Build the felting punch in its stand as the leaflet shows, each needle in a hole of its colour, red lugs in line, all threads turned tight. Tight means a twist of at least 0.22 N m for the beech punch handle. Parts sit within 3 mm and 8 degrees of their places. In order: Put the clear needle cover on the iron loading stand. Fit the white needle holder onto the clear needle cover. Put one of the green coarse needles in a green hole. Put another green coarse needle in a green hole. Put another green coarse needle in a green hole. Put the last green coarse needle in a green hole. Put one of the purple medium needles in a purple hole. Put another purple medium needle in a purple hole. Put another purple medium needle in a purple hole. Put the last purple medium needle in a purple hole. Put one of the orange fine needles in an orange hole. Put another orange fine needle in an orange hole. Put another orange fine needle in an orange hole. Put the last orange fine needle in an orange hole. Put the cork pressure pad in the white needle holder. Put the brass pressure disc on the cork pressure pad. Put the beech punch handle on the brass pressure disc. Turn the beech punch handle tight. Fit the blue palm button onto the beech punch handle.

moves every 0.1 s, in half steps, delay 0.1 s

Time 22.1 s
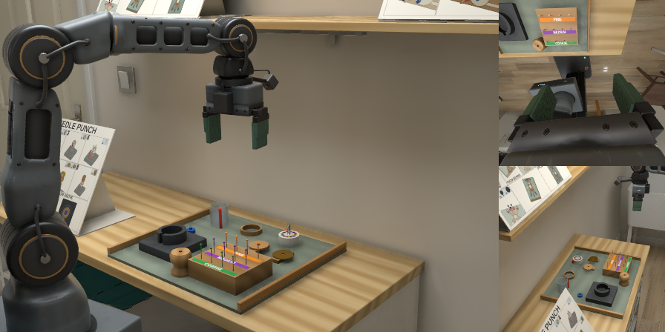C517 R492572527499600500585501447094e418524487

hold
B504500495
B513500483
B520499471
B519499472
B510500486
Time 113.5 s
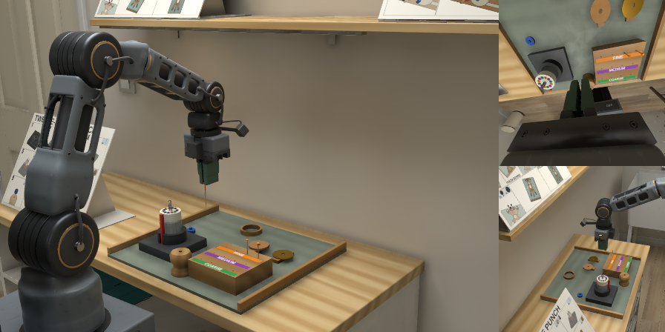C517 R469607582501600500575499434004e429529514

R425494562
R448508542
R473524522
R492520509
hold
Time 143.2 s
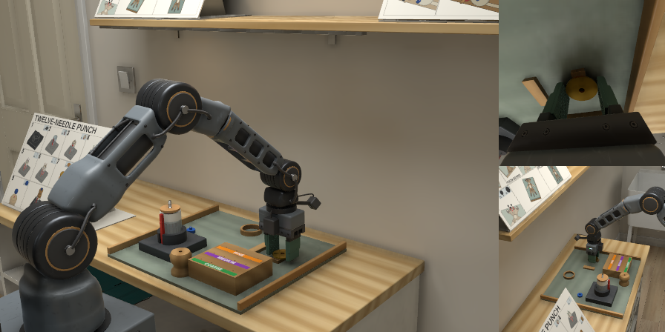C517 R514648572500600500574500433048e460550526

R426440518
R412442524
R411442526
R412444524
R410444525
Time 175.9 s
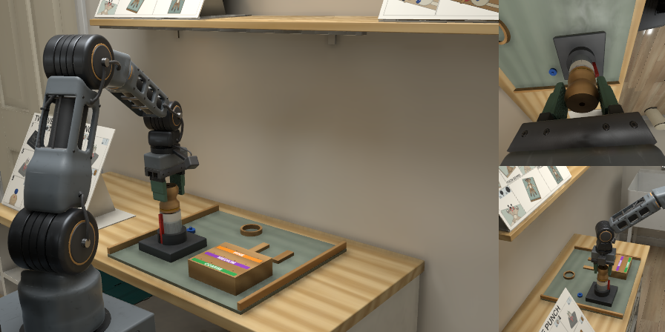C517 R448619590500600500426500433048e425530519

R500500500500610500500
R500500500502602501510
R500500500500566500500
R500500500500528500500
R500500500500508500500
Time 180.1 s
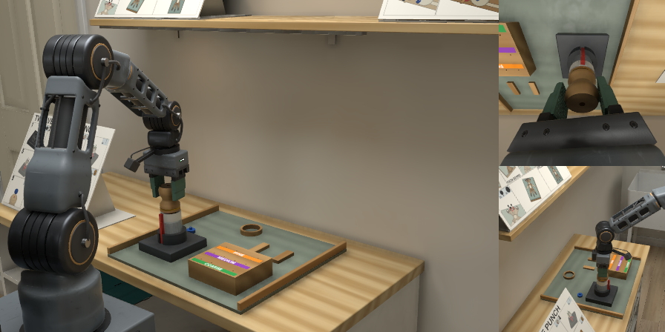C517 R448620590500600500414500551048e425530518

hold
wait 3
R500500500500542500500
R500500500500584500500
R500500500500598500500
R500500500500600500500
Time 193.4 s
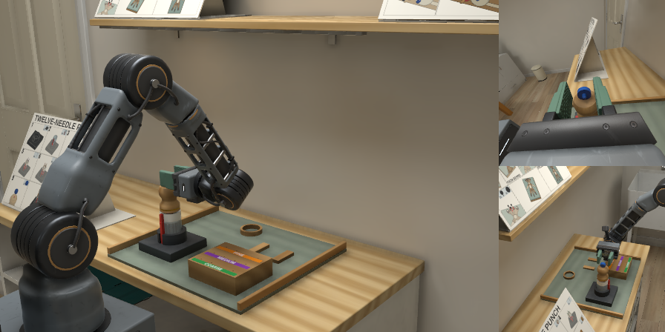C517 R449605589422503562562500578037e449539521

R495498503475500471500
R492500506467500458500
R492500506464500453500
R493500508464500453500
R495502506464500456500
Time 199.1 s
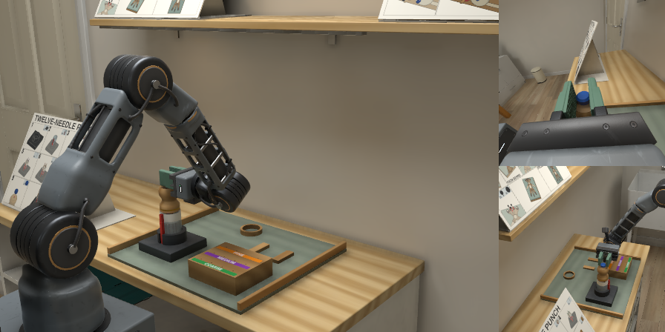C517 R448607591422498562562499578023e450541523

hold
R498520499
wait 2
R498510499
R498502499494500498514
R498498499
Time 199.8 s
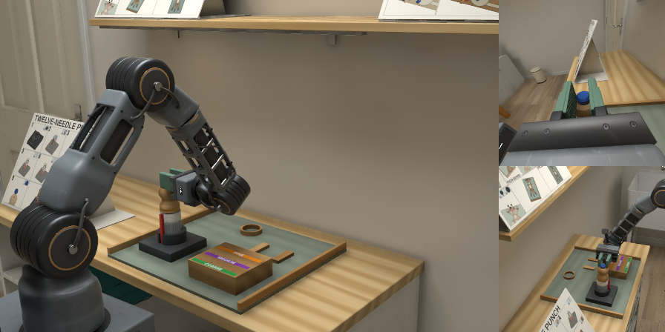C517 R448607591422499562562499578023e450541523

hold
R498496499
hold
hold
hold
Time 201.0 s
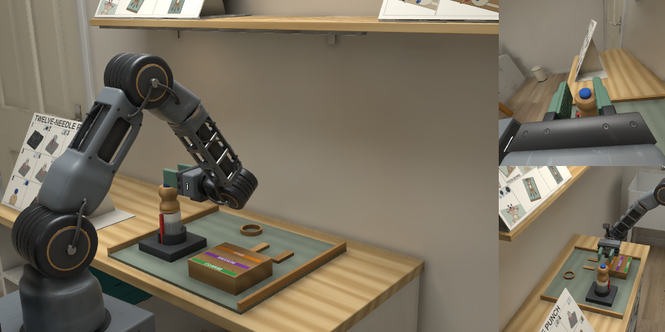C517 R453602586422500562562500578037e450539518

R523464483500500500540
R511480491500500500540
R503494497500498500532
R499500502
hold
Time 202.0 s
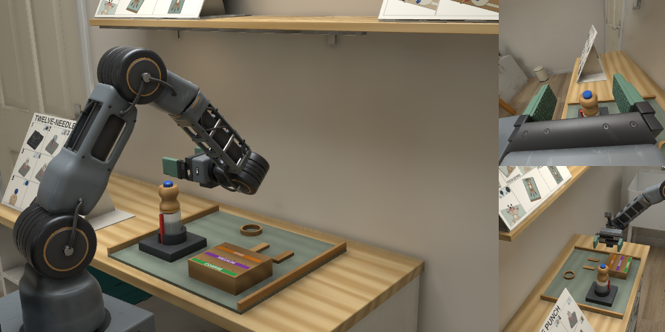C517 R458594582421500562562500579094e449536514

hold
hold
hold
hold
hold
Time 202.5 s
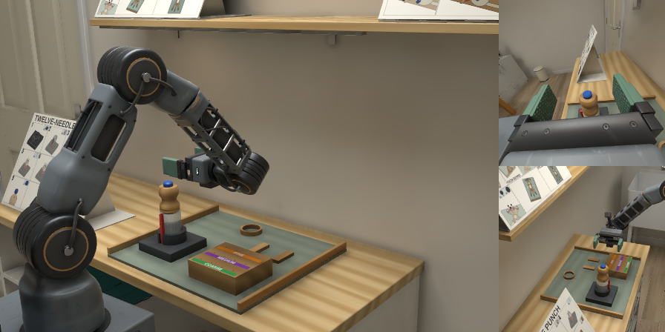C517 R458594582421500562562500579094e449536514

done
